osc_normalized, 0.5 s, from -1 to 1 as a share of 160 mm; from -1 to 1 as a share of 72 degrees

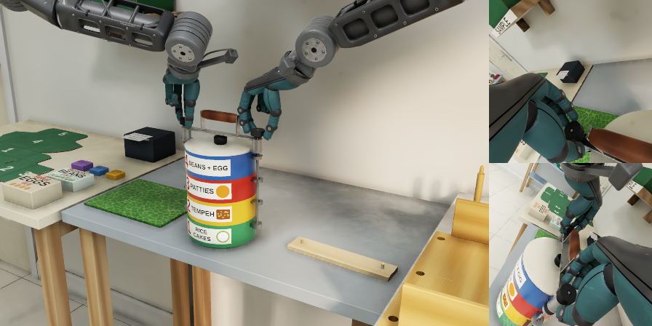R 65 -89 1012, 3 12 -99, 21 97 13, 31, tips 15 24 124, 24 70 125, 6 70 125, -10 40 66. L 60 88 1012, 8 10 -99, -64 -76 -13, 31, tips 15 -24 125, 23 -70 126, 6 -70 125, -10 -40 66. Base. Camera -814 -603 1294, 80 50 -33, 53 -85 0

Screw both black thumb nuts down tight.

[0.003, -0.001, -0.001, 0.000, 0.000, 0.000, 0.89, 0.017, 0.184, -0.055, -0.012, -0.105, -0.024, 0.000, -0.098, -0.030, 0.000, 0.000, -0.019, 0.000, 0.000, 0.000, 0.000, 0.000, 0.000, 0.88, 0.013, -0.116, -0.029, -0.005, 0.072, -0.017, 0.000, 0.055, -0.017, 0.000, 0.001, -0.014, 0.000, 0.000, 0.000]
